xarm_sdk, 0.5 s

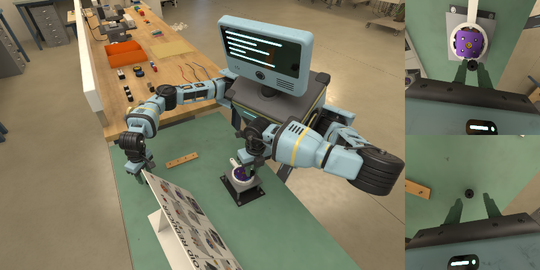R 656 -231 59, 0 1 -100, 95 32 1, 48. L 381 112 131, 0 1 -100, -90 43 1, 23. Base. Camera 860 370 809, -50 -54 -68, -70 71 -5
right.set_servo_cartesian([656.2, -231.0, 59.4, 179.6, -0.4, 108.9])
right.set_gripper_position(372)
left.set_servo_cartesian([380.8, 111.9, 130.6, 179.5, 0.4, -115.8])
left.set_gripper_position(181)
base.move(0.0, 0.0, 0.0)

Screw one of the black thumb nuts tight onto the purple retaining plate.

right.set_servo_cartesian([656.1, -230.9, 59.3, 179.6, -0.4, 108.9])
left.set_servo_cartesian([373.1, 94.1, 124.1, 179.7, -0.1, -113.5])
left.set_gripper_position(110)
base.move(-0.1, 0.0, 0.0)
